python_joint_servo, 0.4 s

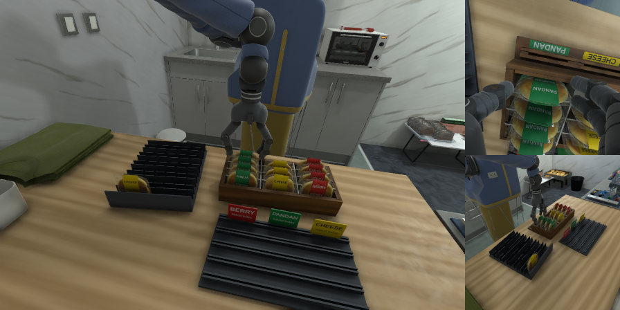R joints 115 17 -111 124 -66 10 86, 573 30 100, 2 1 -100, -32 95 0, 83, tips 0 -53 177, 15 50 178, -15 55 178. Torso joints 603. Base. Camera 1167 160 503, -79 -23 -57, -31 95 5
arm.servo_j([1.998, 0.302, -1.946, 2.168, -1.146, 0.179, 1.508])
arm.gripper.move(0.083)
arm.move_thumb(0.000, -0.053, 0.177)
arm.move_index(0.015, 0.050, 0.178)
arm.move_middle(-0.015, 0.055, 0.178)
torso.move(0.603)
base.move(0.000, 0.000, 0.000)

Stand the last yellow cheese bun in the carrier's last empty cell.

arm.servo_j([2.013, 0.309, -1.935, 2.169, -1.153, 0.199, 1.505])
arm.gripper.move(0.086)
arm.move_thumb(0.000, -0.055, 0.177)
arm.move_index(0.015, 0.053, 0.178)
arm.move_middle(-0.015, 0.054, 0.178)
